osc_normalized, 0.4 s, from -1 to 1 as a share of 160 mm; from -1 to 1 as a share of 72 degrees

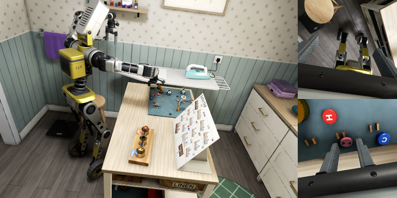R 446 -343 27, 1 -1 -100, -76 -65 0, 34. L 378 143 358, 0 0 -100, 0 -100 0, 110. Base. Camera -656 -1219 852, 65 54 -53, 68 -72 11

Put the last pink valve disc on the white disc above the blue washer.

[-0.004, -0.003, 0.039, 0.000, 0.000, 0.000, 0.67, 0.000, 0.000, 0.000, 0.000, 0.000, 0.000, -1.00, 0.000, 0.000, 0.000]
